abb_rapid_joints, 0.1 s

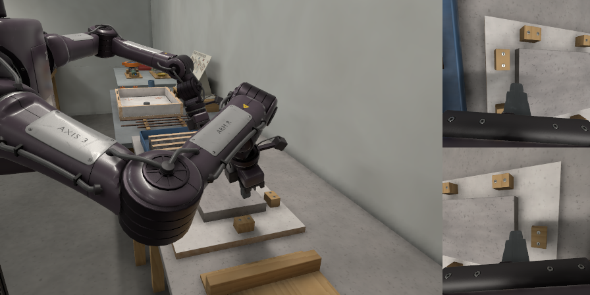R joints 63 37 -61 91 -78 -17 -50, 557 -87 88, 22 34 -91, 9 -94 -33, 0. L joints 99 57 -111 97 -53 10 -51, 555 227 87, 23 -34 -91, -8 -94 33, 0. Torso joints 762. Base. Camera 259 -733 490, 31 88 -37, 95 -33 2
T_ROB_R: MoveAbsJ [63.4,36.7,-60.8,91.3,-77.6,-16.9,-49.6], vmax, fine, tool0;
T_ROB_R: g_MoveTo 0.0;
T_ROB_L: MoveAbsJ [99.2,57.4,-111.1,96.7,-52.6,9.9,-50.7], vmax, fine, tool0;
T_ROB_L: g_MoveTo 0.0;
Set_torso [762.4];
Set_base [0.0,0.0,0.0];

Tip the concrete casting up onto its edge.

T_ROB_R: MoveAbsJ [63.5,36.6,-60.8,91.3,-77.7,-16.9,-49.6], vmax, fine, tool0;
T_ROB_R: g_MoveTo 1.2;
T_ROB_L: g_MoveTo 0.1;
Set_base [0.1,0.0,0.0];
